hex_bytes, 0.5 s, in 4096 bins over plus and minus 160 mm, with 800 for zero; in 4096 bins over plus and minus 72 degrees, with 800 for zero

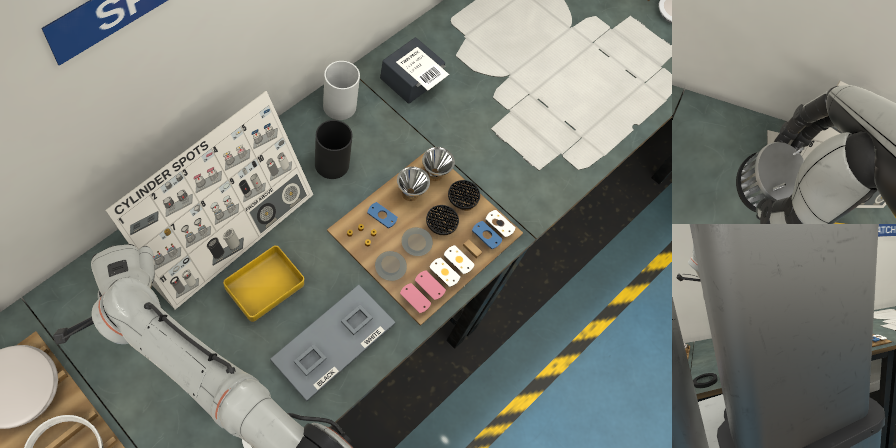R -354 1381 522, -2 100 0, -36 -1 93, 68, tips 21 21 177, 34 110 178, 9 111 178, -14 60 80, -31 59 72. Base. Camera 1566, 4 89 45, 100 -4 0

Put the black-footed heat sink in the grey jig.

38946A6B280C8059F59B3800800800800800800800800800800800800800800800800800800
